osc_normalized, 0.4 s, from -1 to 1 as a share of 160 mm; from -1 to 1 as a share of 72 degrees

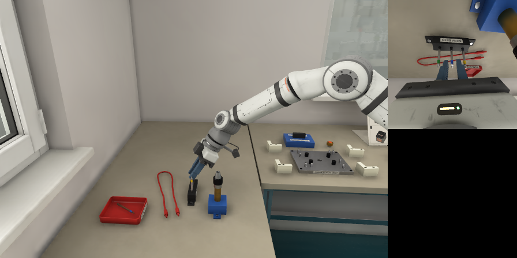R 812 -42 83, 46 28 -84, -53 85 -1, 19. Camera 424 706 603, 42 -82 -38, -89 -45 -2

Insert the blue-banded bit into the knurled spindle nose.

[-0.005, 0.001, -0.021, 0.000, 0.000, 0.000, 0.99]
